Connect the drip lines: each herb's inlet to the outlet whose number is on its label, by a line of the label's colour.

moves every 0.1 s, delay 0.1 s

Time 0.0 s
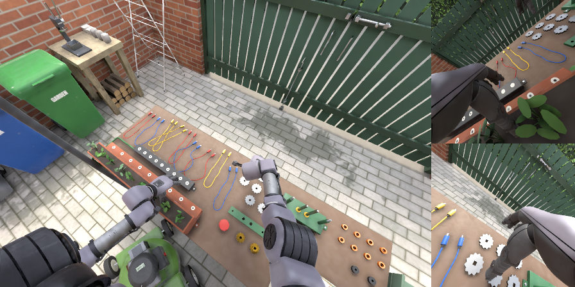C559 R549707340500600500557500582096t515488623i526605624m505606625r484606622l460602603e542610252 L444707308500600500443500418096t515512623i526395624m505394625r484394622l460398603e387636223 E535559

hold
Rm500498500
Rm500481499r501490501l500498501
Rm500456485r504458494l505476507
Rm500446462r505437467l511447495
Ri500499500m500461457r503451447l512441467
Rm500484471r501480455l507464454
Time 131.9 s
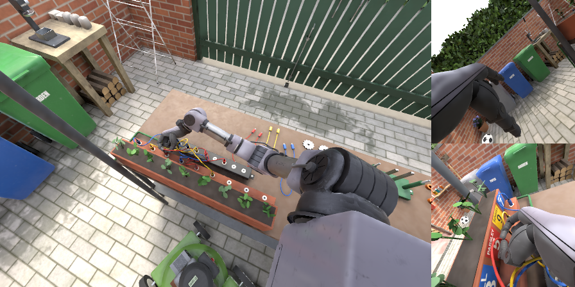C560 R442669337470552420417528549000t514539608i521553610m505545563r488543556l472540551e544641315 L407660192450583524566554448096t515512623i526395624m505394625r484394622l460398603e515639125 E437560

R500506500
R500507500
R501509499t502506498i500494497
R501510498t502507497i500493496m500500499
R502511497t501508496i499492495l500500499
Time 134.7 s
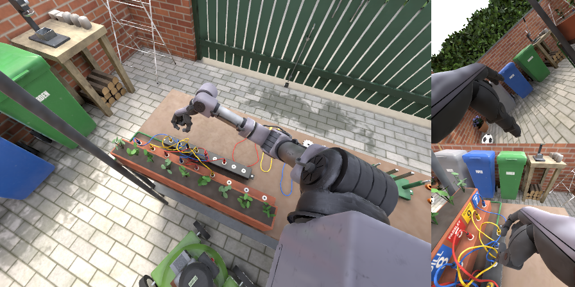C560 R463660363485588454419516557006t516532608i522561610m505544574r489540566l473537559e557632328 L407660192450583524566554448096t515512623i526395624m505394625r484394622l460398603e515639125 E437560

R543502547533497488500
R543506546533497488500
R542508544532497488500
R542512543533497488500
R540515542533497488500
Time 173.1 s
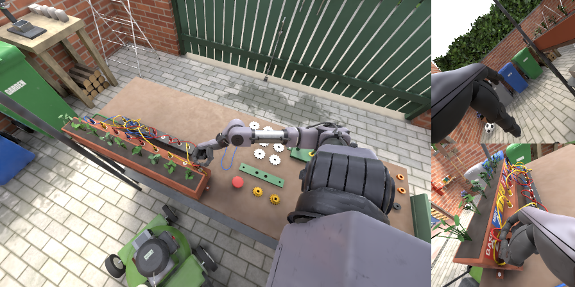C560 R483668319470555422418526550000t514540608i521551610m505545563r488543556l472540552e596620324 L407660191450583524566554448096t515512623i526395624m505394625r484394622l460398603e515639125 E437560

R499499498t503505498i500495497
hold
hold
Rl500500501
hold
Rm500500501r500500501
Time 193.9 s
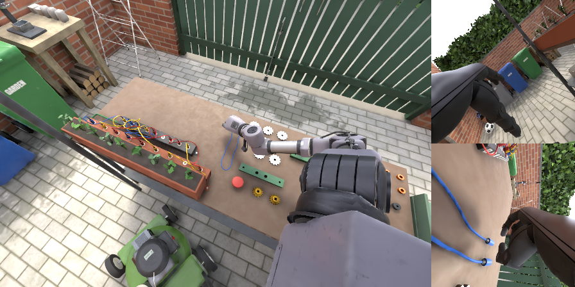C560 R523685385515574565408486536005t515532608i522561610m505544574r489540566l473538560e606620313 L407660192450583524566554448096t515512623i526395624m505394625r484394622l460398603e515639125 E437560

R499519498t501505499i500495498m500500498r500501498l500500498
R500512500t500502500i500497500m500500501r500501500l500499500
R501507500t500503501i500496501m500500501
R500503500t500502501i500496501r500499501l500500501
Rt500503500i500495500
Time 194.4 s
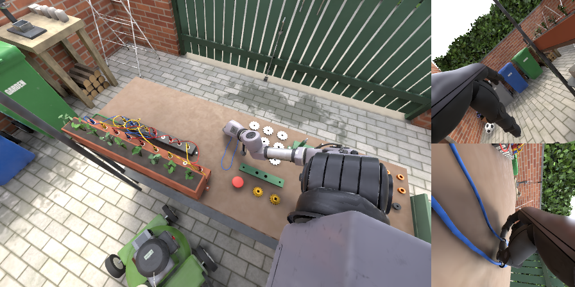C560 R523693385515574565408486536000t516536608i522557609m505544574r489541566l473537559e602628308 L407660192450583524566554448096t515512623i526395624m505394625r484394622l460398603e515639125 E437560

Rt500504500i500498500
Rt500503499i500497499m500500499
R501500500t501506496i500494496m500500497r500500498l500500498
R499493500t501510494i499490494r500500497
R496484500499500500500t501508496i499491495m500500497r500500497l500500497
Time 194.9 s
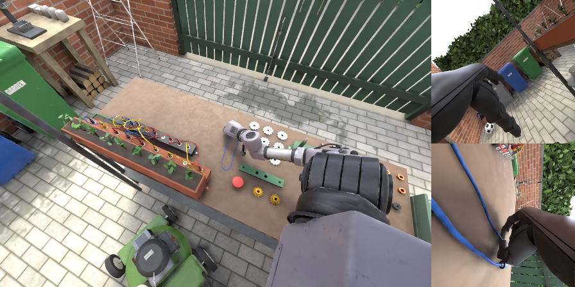C560 R523694385515574565408486536000t515538608i521554610m505544573r489540566l473538559e602628308 L407660192450583524566554448096t515512623i526395624m505394625r484394622l460398603e515639125 E437560

R484473501496501502500t502505498i500494497m500500497r500500497
R472466501492502504500t502503499i500496498m500500497r500500497l500500498
R459465499488503506500m500500497r500500497l500500498
R452468498484504507500m500500497r500500497l500500498
R444471497479506508500m500500497r500501498l500501498
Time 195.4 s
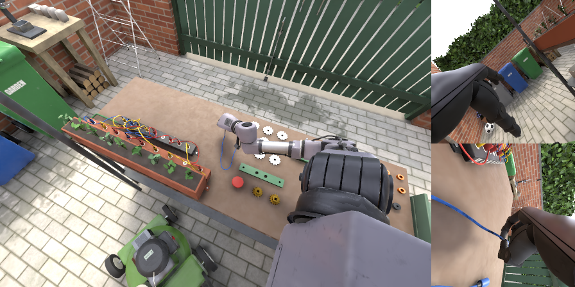C560 R512680384512582557410485540000t514539608i521553610m505544568r489540560l473538555e600625314 L407660192450583524566554448096t515512623i526395624m505394625r484394622l460398603e515639125 E437560

R439472496477506510500
R437475495475506511500r500502499l500501499
R437478495473507511500r500501500
R437480494472507512500m500500501r500501501
R437482493472507513500m500500502r500500502l500500501
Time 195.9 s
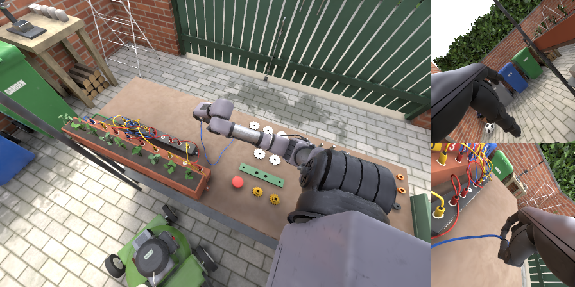C560 R484668381502598522416489553000t514539608i521553610m505544565r488541558l473539553e571636320 L407660191450583524566554448096t515512623i526395624m505394625r484394622l460398603e516640125 E437560

R441486493471507513500
R446490493472508513500m500500502
R451493492471508513500r500499501l500500501
R456497491471508513500
R461502491471508513500
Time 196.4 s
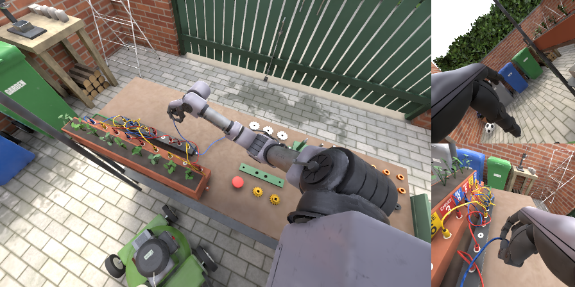C560 R449661375477591467426505567000t514539608i521553610m505544568r488541560l473539554e541635324 L407660192450583524566554448096t515512623i526395624m505394625r484394622l460398603e516640125 E437560

R466508490472508513500
R473517491473508512500
R480526492475507511500
R488532494482505508500
R495533497492503504500
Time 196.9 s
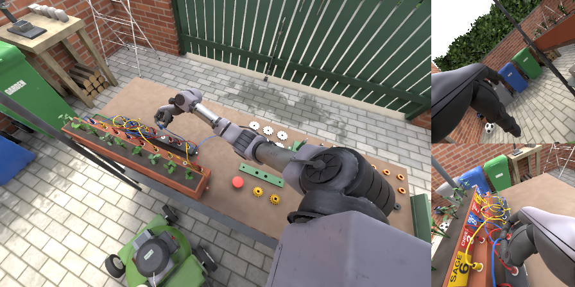C560 R431665368453557432431525568000t514539608i521553610m505544568r489541561l473539555e529630325 L407660192450583524566554448096t515512623i526395624m505394625r484394622l460398603e515640125 E437560

R500525499498502501500
R501513500
R501505501
hold
Rm500500499r500501499l500500499
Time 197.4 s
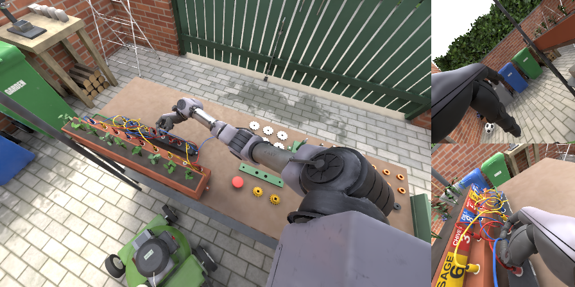C560 R430675367449549430433528568000t514539608i521553610m505544568r489541561l473539555e525630324 L407660192450583524566554448096t515512623i526395624m505394625r484394622l460398603e515639125 E437560

Rm500500498r500501498
Rm500500497l500501498
R500502500501500496500i500495497r500501498
R500505500501500492500
R499506500501500493500
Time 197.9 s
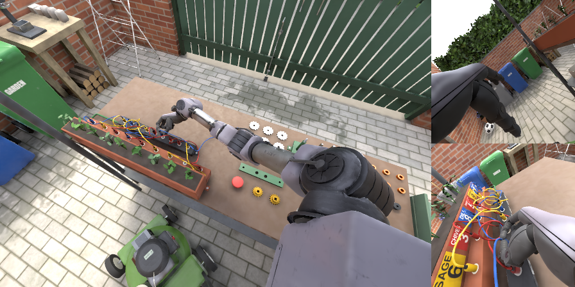C560 R430676367451552430434530569000t514539608i521553610m505544565r488542558l472540553e525630324 L407660192450583524566554448096t515512623i526395624m505394625r484394622l460398603e515639125 E437560

R500506499
R500506499
R501508499
R501510499
R502512498m500500501r500499501
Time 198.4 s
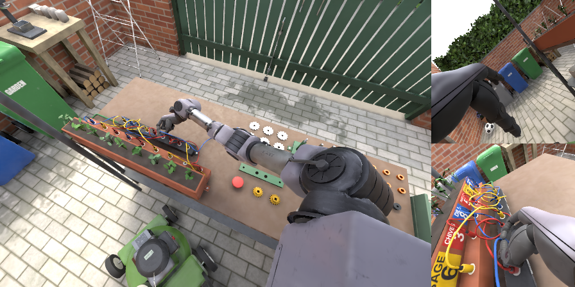C560 R430679367453554431435532569000t515538607i521553610m505544565r488542558l472540553e522629323 L407660192450583524566554448096t515512623i526395624m505394625r484394622l460398603e515640125 E437560

R503512497t501505499l500499501
R504513496i500495497
R504512496t500507498i500494496
Ri499493496
R505506498t499508497i499492495l500501499
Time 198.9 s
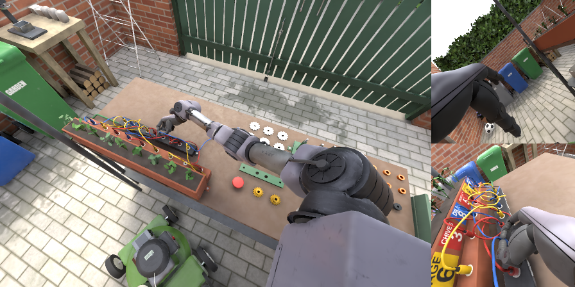C560 R429680367453554431435531569000t518537607i521554610m505544566r488541559l473539554e522629323 L407660192450583524566554448096t515512623i526395624m505394625r484394622l460398603e516640125 E437560

R504500499t499509497m500501499r500501499
R503499499
Rt500510497i499490494m500501498r500501499l500500499
hold
hold
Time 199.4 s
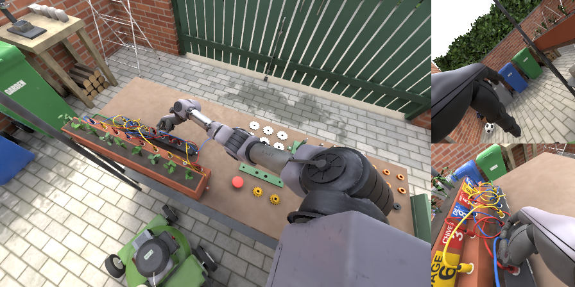C560 R430679367453555431435532569000t516539608i521553610m505545564r488543558l472540552e522629323 L407660192450583524566554448096t515512623i526395624m505394625r484394622l460398603e515639125 E437560

R503502499t501510496m500500499r500500498l500501499
R504503499
R503507498
R503511498
R503514497
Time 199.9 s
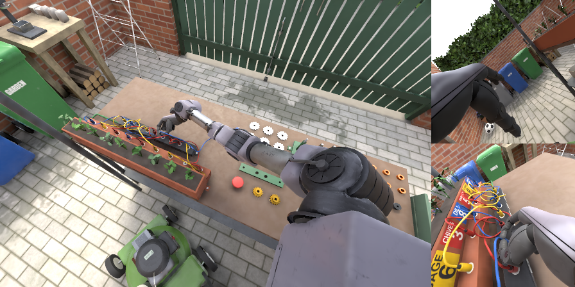C560 R430680367453554431435531569000t516539607i521553610m505545563r488543556l472540551e523629323 L407660192450583524566554448096t515512623i526395624m505394625r484394622l460398603e515640125 E437560

R505516495
R505515494
R504511496
R504504497
R503497499
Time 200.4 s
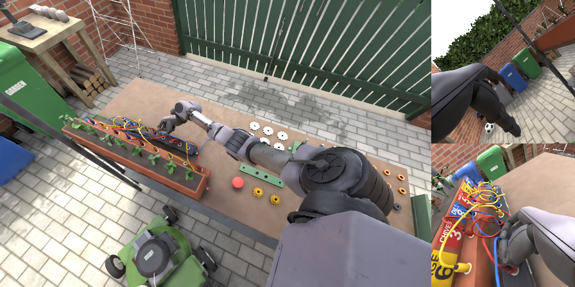C560 R430681367453555431435531569000t516538607i521553610m505545563r488543556l472540551e522629323 L407660192450583524566554448096t515512623i526395624m505394625r484394622l460398603e516640125 E437560

R502496499
hold
Ri499488492m500500499
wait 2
R500500501t502505497i500493495m500499503r500499502l500499501
Rt501498499i500501497m500498507r500499505l501498505
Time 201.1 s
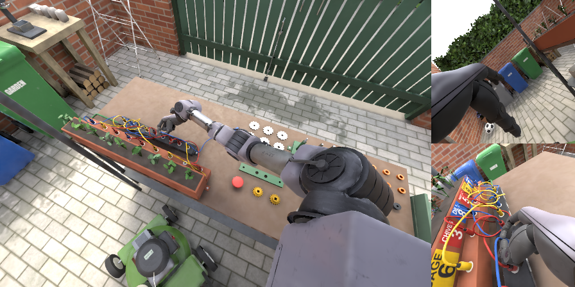C560 R431680367453555430435532569000t515540608i521554611m505545562r488543556l472540551e523629323 L407660192450583524566554448096t515512623i526395624m505394625r484394622l460398603e515639125 E437560

R501500501t501493501i501506499m500500508r500500507l500499506
R502498502t501492501i501507500m500500506r500500507l500499505
R505492504m500500505r500499505l500499504
R510484506501500499500t500498500i500502500r500498503
R525477511507501492500m500500502
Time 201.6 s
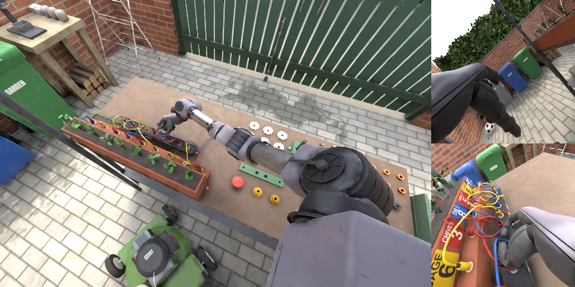C560 R431679368453555431435532569005t516532608i522561610m505544572r489541565l473538558e524629324 L407660191450583524566554448096t515512623i526395624m505394625r484394622l460398603e515639125 E437560

R541475514514502485500
R552479514519502479500
R558485512521503476500
R560492510521503475500
R562497508522503475500
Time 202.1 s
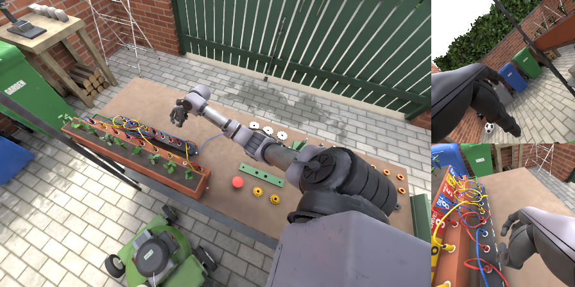C560 R454669375470581450447529579005t516532608i522561610m505544574r489540566l473538559e542634325 L407660192450583524566554448096t515512623i526395624m505394625r484394622l460398603e515639125 E437560

R562500507522503475500
R560503506522503475500
R560506506522503474500
R560509505522503474500
R560513504522503474500
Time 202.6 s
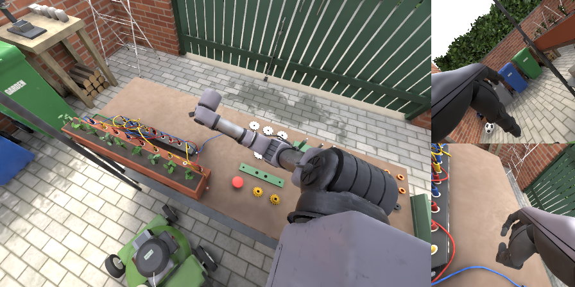C560 R487669380509599489463514592005t516532608i522561610m505544574r489540566l473538559e559639320 L407660192450583524566554448096t515512623i526395624m505394625r484394622l460398603e515639125 E437560

R560516504522503474500
R556519503522503475500
R551522503520503476500
R540525502516502481500
R527524501510501488500
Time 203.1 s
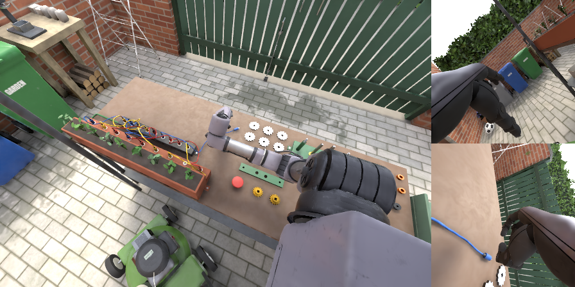C560 R518676384550583523470492595005t516532608i522561610m505544574r489540566l473538559e570644306 L407660192450583524566554448096t515512623i526395624m505394625r484394622l460398603e515639125 E437560

R515518501505500494500
R506510500502500497500
R501504500
hold
hold
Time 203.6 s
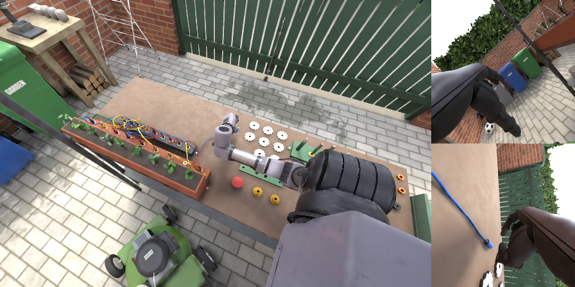C560 R526684384560574530469486594005t516532608i522561610m505544574r489540566l473538559e572646301 L407660192450583524566554448096t515512623i526395624m505394625r484394622l460398603e515639125 E437560

hold
hold
R500510500
R499520499500499500500t500502500i500498500
R499523498500498500500t500502499i500498499
R500518499t501505498i500496498m500500498r500500498l500500498
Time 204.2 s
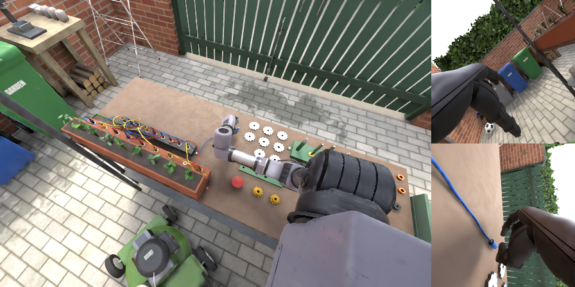C560 R526686384560574530469486594005t516532608i522561610m505544574r489540566l473538559e571647300 L407660192450583524566554448096t515512623i526395624m505394625r484394622l460398603e515639125 E437560

R500513500t500502500i500498500m500500501r500500501l500499500
R500507500t500503501i500496501m500500501r500500501l500500501
R500503500l500500501
Rt500503500i500495500
Rt500504500i500495500
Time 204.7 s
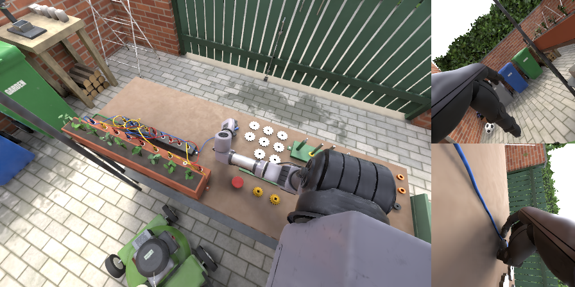C560 R526694384559574531468486594000t516537608i522556609m505544574r489540566l473537560e570648298 L407660192450583524566554448096t515512623i526395624m505394625r484394622l460398603e515639125 E437560

Rt500499500i500499500
R501500499t501504498i500496498m500500499r500500499l500500499
R500493498t501509495i499492495m500500497r500500497l500500497
R496482496499499501500t501510495i499491495
R486467490495498504500t501506498i500494497m500500497r500500497l500500497
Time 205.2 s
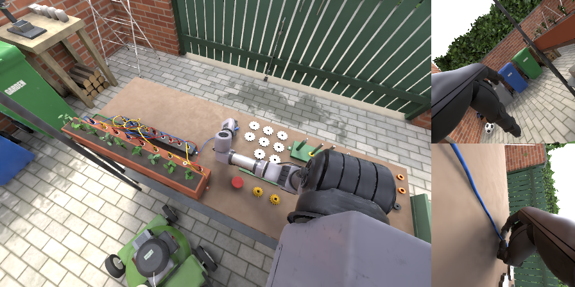C560 R526693384559574531468486594000t516538608i521554610m505544574r489540566l473537559e570647298 L407660192450583524566554448096t515512623i526395624m505394625r484394622l460398603e515639125 E437560

R475456482490497508500t502504498i500496497m500500497r500500497
R465453473485496513500t502505498i500494497m500500497r500500497l500500498
R460456467480495517500t502506497i500493496m500500497r500500497l500500498
R456460463477494519500t502507497i499492495m500500497r500501497l500501498
R454464461475493521500t502508496m500500497r500501497l500501498
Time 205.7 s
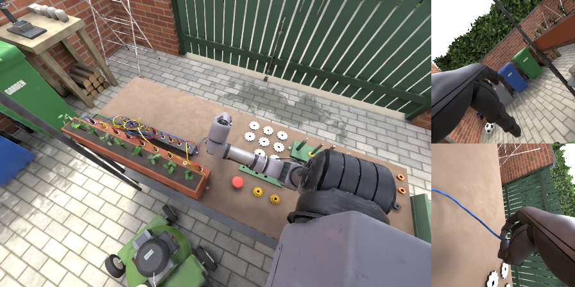C560 R512673373543589518463499593000t515539608i521553610m505544568r489540560l473537554e570646303 L407660191450583524566554448096t515512623i526395624m505394625r484394622l460398603e515639125 E437560

R453469461474493522500t502509496i499491494m500500497l500501498
R455473462474493522500t502510495i499490493m500500497r500501498
R458478463474493522500m500501498l500501499
R462483465473493522500r500501499l500501499
R464487466473493523500
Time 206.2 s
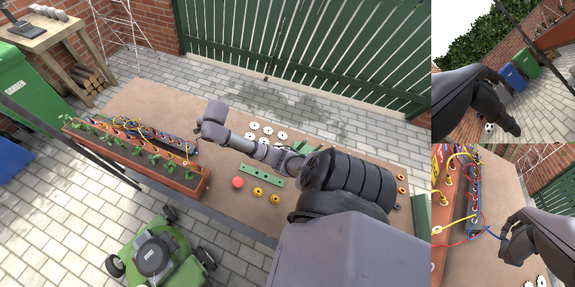C560 R487658351507598480447521582000t514540608i521553610m505544564r488542556l473539552e566641314 L407660192450583524566554448096t515512623i526395624m505394625r484394622l460398603e515639125 E437560

R467491469473493523500
R470497470472493523500
R474504473473494523500
R479514478475494522500
R483523482476495521500
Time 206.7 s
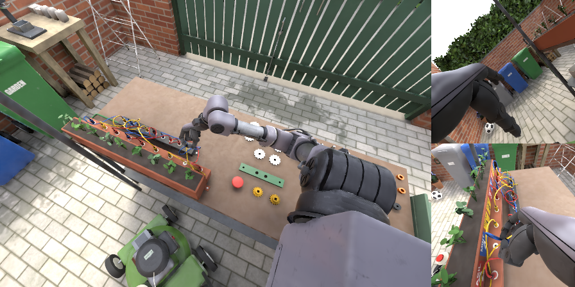C560 R471654335481578440429531563000t514540608i521553610m505545563r488542556l472540551e576631324 L407660192450583524566554448096t515512623i526395624m505394625r484394622l460398603e515639125 E437560

R489530489483497515500
R494533495491499508500
R498525498496500503500
R499514500
R500505501t502508497i499492495m500500499r500501500l500501500
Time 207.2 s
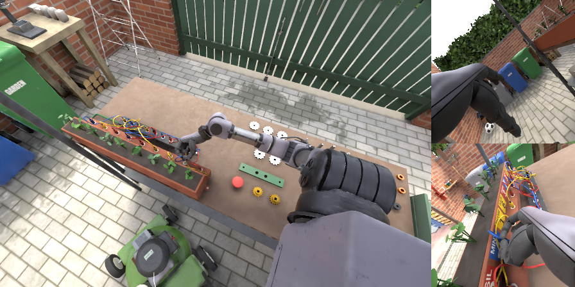C560 R464666327469549419417528548000t514540608i521553610m505545563r488542556l472540551e574636318 L407660191450583524566554448096t515512623i526395624m505394625r484394622l460398603e515639125 E437560

Rt502505498i500494497
Rt502504498i500495497
Rm500500501
Rt502504498
R500502500495500498500r500499501l500499501
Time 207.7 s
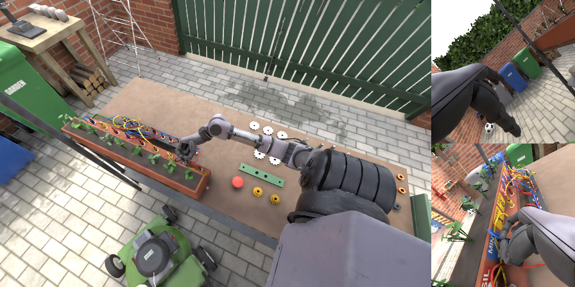C560 R464668327469549419417528549000t514539608i521553610m505545563r488543556l472540551e574637317 L407660192450583524566554448096t515512623i526395624m505394625r484394622l460398603e515639125 E437560

R500503500489500497500
R500504500490500498500
R500504500
R500505500
R500506500
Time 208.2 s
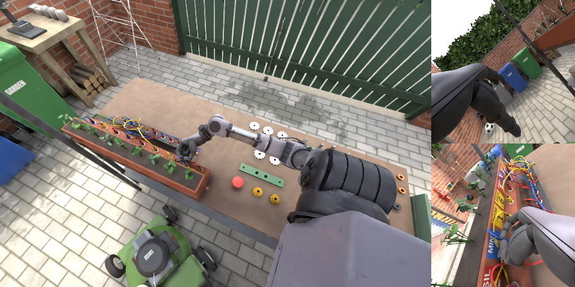C560 R464669327470540414418535545000t514539608i521553610m505545563r488542557l472540552e572637318 L407660192450583524566554448096t515512623i526395624m505394625r484394622l460398603e515639125 E437560

R500507500
R500508499
R501509498m500500501
R502510498t502506498i500494497
R502512499i499493496
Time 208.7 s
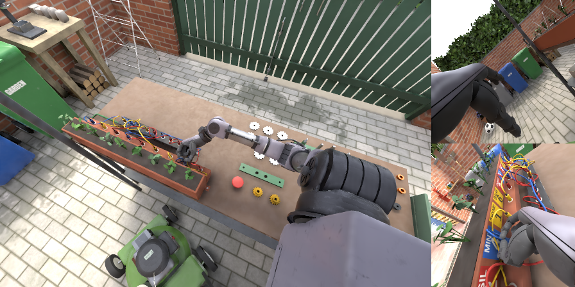C560 R464672326470540414418535545000t515539608i521553610m505545564r488542557l472540552e571638316 L407660192450583524566554448096t515512623i526395624m505394625r484394622l460398603e515640125 E437560

R502512498500500499500t501508497m500500499
R502510498i499492495
R503508497t500510497
R502503499i499491494
R502497500t500511496
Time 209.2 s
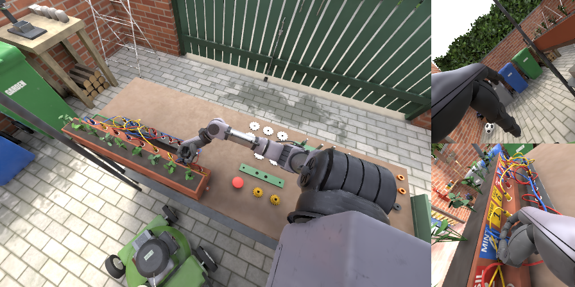C560 R464674326470541414418535545000t517538607i521553610m505545563r488542557l472540552e571639316 L407660192450583524566554448096t515512623i526395624m505394625r484394622l460398603e516640125 E437560

R501496500t500511496r500501499l500501499
hold
Rt501507497i499493495
Rt502508497i500492495
Rt502508496i499491494
Rt502505497i500494496m500500502r500499502l500499501
R500500501t501498499i500501498m500500506r500498506l500499504
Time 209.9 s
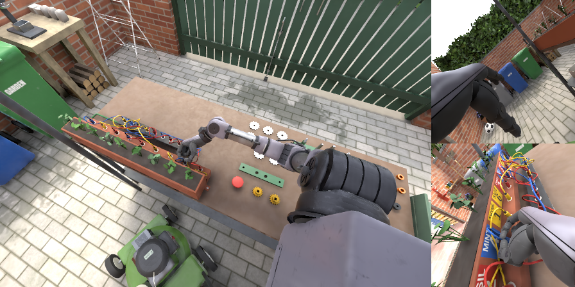C560 R464672327470541414418536545000t515540608i521553610m505545563r488543556l472540551e571638317 L407660192450583524566554448096t515512623i526395624m505394625r484394622l460398603e515639125 E437560

Rt501494500i501506499l501498507
R501498503t501493501i501507500m500500506r500499506l501498506
R503492506503500499500t500494501m500500505r500499507l500499504
R505485512507499497500t500497500m500499505r500499506
R510476527515499494500t500499500r500500505l500500501
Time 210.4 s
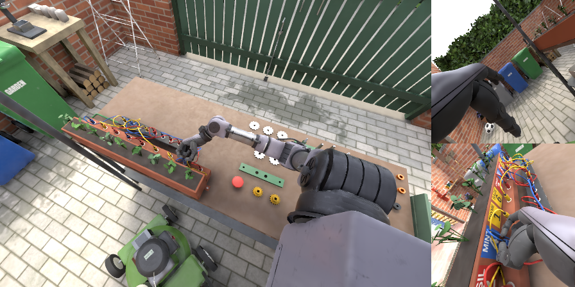C560 R465671328470542414418535546005t516533608i522560610m505544572r489540565l473538558e572637318 L407660191450583524566554448096t515512623i526395624m505394625r484394622l460398603e515639125 E437560

R515470544523498492500r500501500
R520470557527497490500r500500498
R521475562526497490500t500499500i500501500
R521481563523498491500t500496500i500505500
R520487560518499494500t500492501i501508500
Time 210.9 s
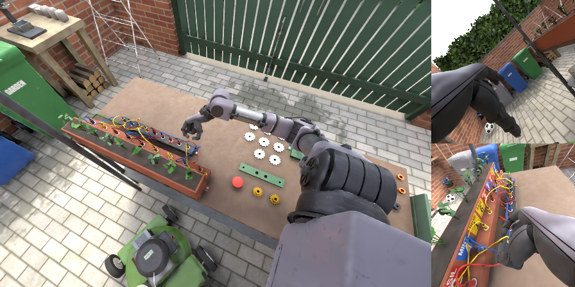C560 R472660348480572433421528554006t515532608i522561610m505543575r489540567l473538559e576622333 L407660192450583524566554448096t515512623i526395624m505394625r484394622l460398603e515639125 E437560

R517492550512499496500t500490500i501510500
R513494539508499497500t500490500i501510500
R507498523t500493500
R503500512502500499500t500496500
R502501504
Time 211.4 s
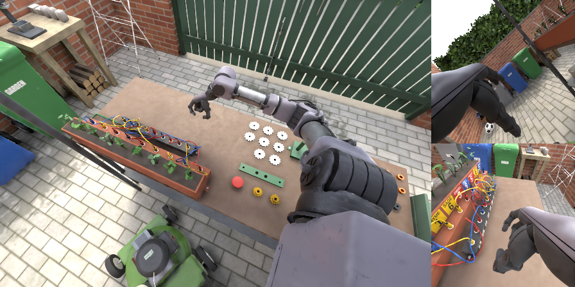C560 R481654377489588453422521558026t515519609i523575610m505543575r489540566l473538559e576613340 L407660192450583524566554448096t515512623i526395624m505394625r484394622l460398603e515639125 E437560

R501500501
hold
hold
hold
hold
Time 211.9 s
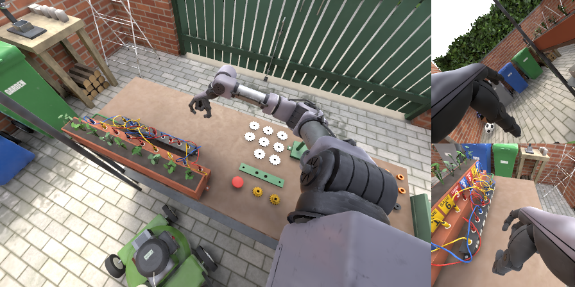C560 R482654378489588454422521559027t515517608i524576610m505543575r489540566l473538559e575613341 L407660192450583524566554448096t515512623i526395624m505394625r484394622l460398603e515639125 E437560

hold
hold
hold
hold
hold
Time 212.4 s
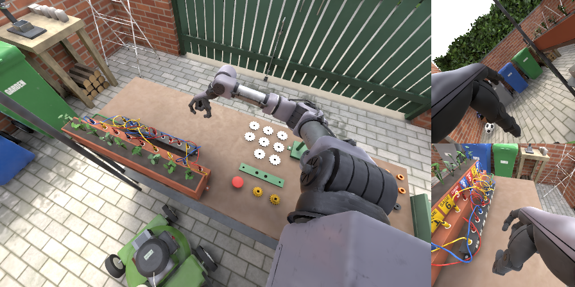C560 R482654378489588454422521559027t515517608i524576610m505543575r489540566l473538559e575613341 L407660192450583524566554448096t515512623i526395624m505394625r484394622l460398603e515639125 E437560

done
